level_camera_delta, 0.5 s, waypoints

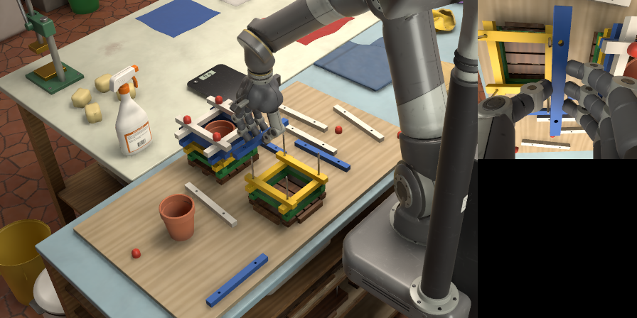R -31 1033 1326, -5 100 4, -70 -7 71, 12, tips 0 -17 174, 30 18 177, 0 18 177, -30 18 177. Base. Camera 1244, -6 64 77, 100 9 0

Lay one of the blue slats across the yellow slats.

R504503503500500500488t500520491i500487495m500488496r500488496 B500500500
